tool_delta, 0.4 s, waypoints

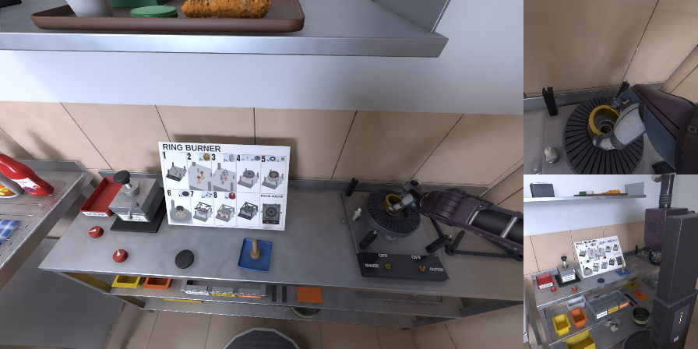R 423 535 371, -28 91 29, 73 0 68, 35, tips 14 7 105, 12 71 105, 5 38 52, -9 36 47, -18 35 43. Base. Camera 677, 0 74 67, 100 0 0

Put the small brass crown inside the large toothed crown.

R482513516499500501485t501521497i502479497m500500500r500500500l501499500 B500500500
